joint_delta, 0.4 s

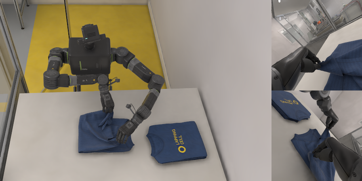R joints 118 3 -95 105 64 -78 89, 454 129 909, 7 2 -100, 95 31 7, 0, tips 15 46 125, 23 51 126, 7 45 124, -13 47 122, -28 49 109. L joints 91 45 -70 75 111 -42 -34, 684 175 926, 29 -35 -89, -57 68 -46, 0, tips 14 -39 126, 21 -54 127, 1 -53 127, -13 -47 122, -28 -49 109. Torso joints 169. Base. Camera 1600 71 2465, -64 12 -76, 9 99 8

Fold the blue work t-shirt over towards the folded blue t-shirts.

R477462473467474528506500t505535482i495477489m498494496r500501500l500501500 L445519528484533508425500t505462480i498523490m504513493r500500500l500499500 B500500500
